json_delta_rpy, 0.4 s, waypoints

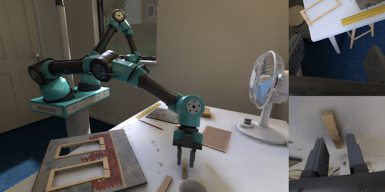R 849 -393 30, 3 -42 -91, 100 9 -1, 30. L 430 317 213, 77 -34 -54, -54 -79 -28, 94. Camera 864 -856 396, -32 90 -29, 94 34 1

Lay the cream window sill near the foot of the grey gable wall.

{"right": {"position": {"x": 0.6, "y": -9.1, "z": -8.2}, "rotation": {"roll": -0.1, "pitch": -0.1, "yaw": 0.0}}, "left": {"position": {"x": 0.0, "y": -0.2, "z": 0.0}}}
